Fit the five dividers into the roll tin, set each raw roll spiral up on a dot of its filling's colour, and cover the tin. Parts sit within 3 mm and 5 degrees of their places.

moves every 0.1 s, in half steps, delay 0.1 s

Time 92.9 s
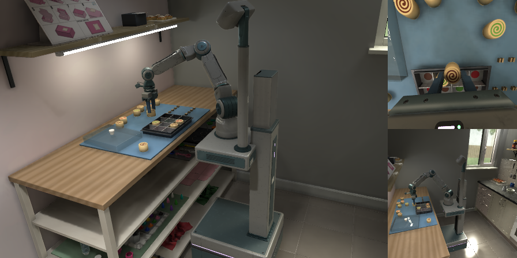C523 R432666710500600500543500590042e513577723

R582500412e553448448
R578504419e547454448
R556514442e527472464
R534524466
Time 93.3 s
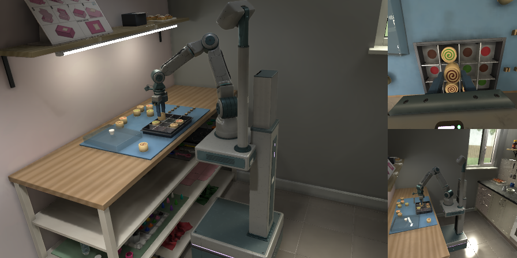C523 R446667695500600501543500590042e522568713

R513520485
hold
hold
hold
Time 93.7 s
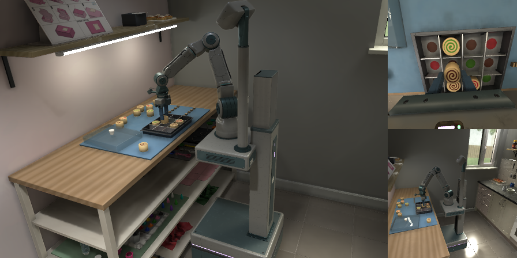C523 R448669693500600500543500590042e522567712

hold
hold
R500510500
R500524500
R500538500
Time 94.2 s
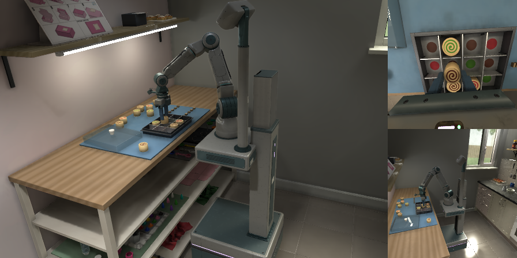C523 R448671693500600500543500590042e522568713

R500544500
R500538500
R500524500
R500512500
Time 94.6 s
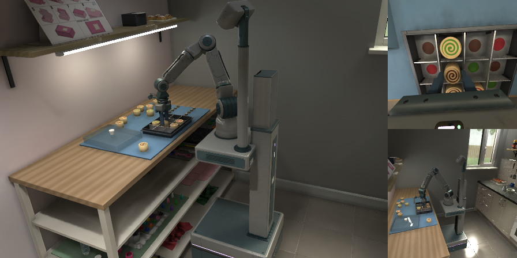C523 R448679693500600500543500590042e517570715

R501506501500500500510
hold
hold
hold
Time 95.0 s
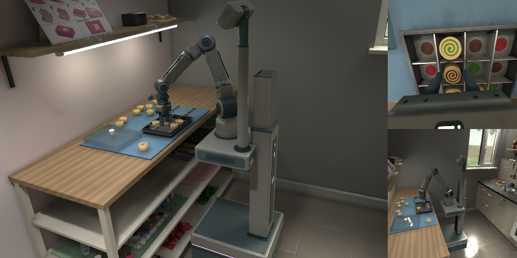C523 R448680693500600500543500590052e517571716

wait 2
R500478500
R497456506500502500507
R486442529500504500500
R473446559500506500500
